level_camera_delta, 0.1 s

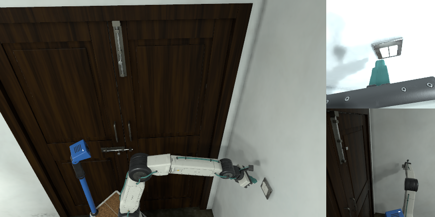R 500 1035 719, 81 58 8, 10 0 -100, 0. Camera 2318, 0 60 80, 100 0 0

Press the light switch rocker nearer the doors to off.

R514511489500502500501
